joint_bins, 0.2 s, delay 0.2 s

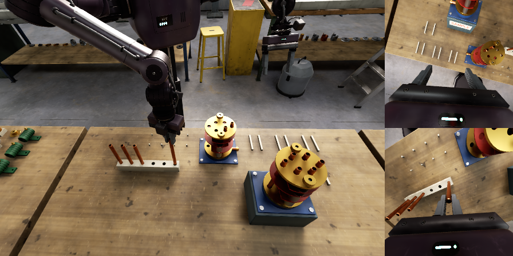R joints 112 33 -133 102 -56 12 -156, 481 -190 209, 0 0 -100, 76 65 0, 13. L joints 123 73 -116 123 -70 -1 -60, 478 269 349, 37 -13 -92, -34 -94 0, 82. Torso joints 917. Base. Camera 898 -288 736, -61 28 -75, 46 89 -4

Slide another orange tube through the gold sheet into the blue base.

141 118 139 129 118 143 122 0 128 128 128 128 128 128 128 191 128 128 128 128
